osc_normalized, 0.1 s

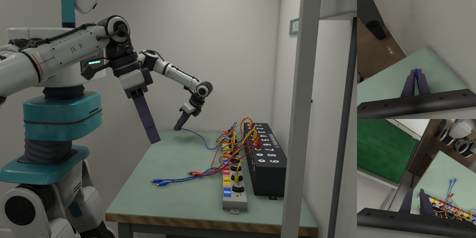R 397 -288 1029, 32 12 -94, -34 94 0, 22. L 355 547 838, -52 33 -79, 46 89 7, 11. Base. Camera 551 -1053 1251, -12 97 -22, 99 12 1

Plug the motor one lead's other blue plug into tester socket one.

[0.000, 0.000, 0.000, 0.000, 0.000, 0.000, 0.66, 0.099, -0.030, 0.108, -0.009, -0.151, 0.024, 1.00, 0.000, 0.000, 0.000]
